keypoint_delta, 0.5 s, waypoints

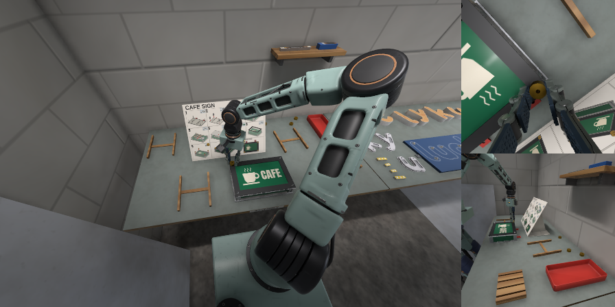R 8 601 449, 0 100 0, -95 0 30, 24. Base. Head -8 50. Camera 690, 0 77 64, 100 0 0

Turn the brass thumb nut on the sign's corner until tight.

R498500500461500493540500507 B500500500
